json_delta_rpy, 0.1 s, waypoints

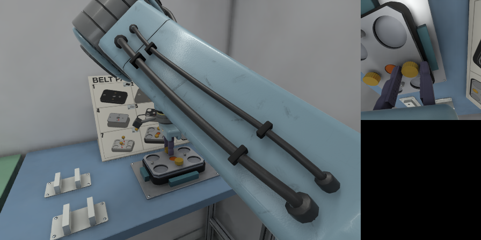R 663 -56 59, -1 1 -100, 99 -13 -1, 32. Base. Camera 135 170 361, 83 -43 -34, -46 -89 1

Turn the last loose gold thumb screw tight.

{"arm": {"position": {"x": -2.5, "y": 11.9, "z": 1.6}, "rotation": {"roll": 0.0, "pitch": -0.4, "yaw": 40.3}}, "base": {"forward": -0.1, "left": -0.2, "turn_left": 0.0}}
